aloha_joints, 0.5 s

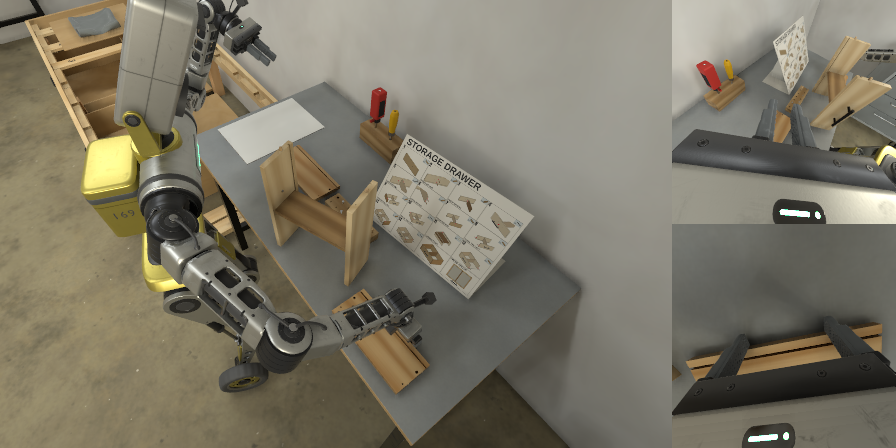R joints 71 58 -97 74 87 -51 -4, 516 -390 18, 23 8 -97, 35 -94 0, 105. L joints 5 56 52 121 110 -95 -17, 341 349 411, 62 -64 -46, -72 -69 0, 20. Torso joints 449. Base. Camera 239 -709 1001, 17 57 -80, 96 -28 0
[0.092, 0.983, 0.904, 2.111, 1.927, -1.667, -0.289, 0.18, 1.243, 1.016, -1.702, 1.290, 1.526, -0.882, -0.066, 0.95, 0.449, 0.000, 0.000, 0.000]

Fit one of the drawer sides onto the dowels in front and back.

[0.093, 0.984, 0.904, 2.111, 1.927, -1.667, -0.289, 0.18, 1.237, 1.161, -1.714, 1.409, 1.514, -1.007, -0.087, 0.95, 0.449, 0.000, 0.000, 0.000]
